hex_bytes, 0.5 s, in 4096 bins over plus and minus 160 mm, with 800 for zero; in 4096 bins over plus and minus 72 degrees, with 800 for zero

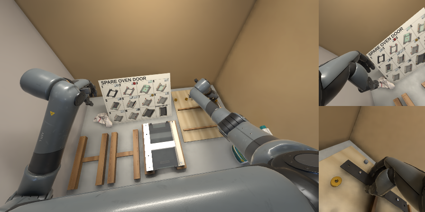R 358 716 550, 0 100 0, 98 0 20, 30, tips 17 24 124, 26 71 124, 6 70 125, -13 40 58. L -303 426 338, 0 100 0, 14 0 -99, 35, tips 17 -21 123, 26 -72 125, 6 -73 125, -13 -40 66. Base. Camera 720, 0 82 57, 100 0 0

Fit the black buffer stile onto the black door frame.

8096F67FE7FF8077F9D768008008008008008008008008007FF80D7FB800800800800800800A35800800800800800800800800800800800800800800800
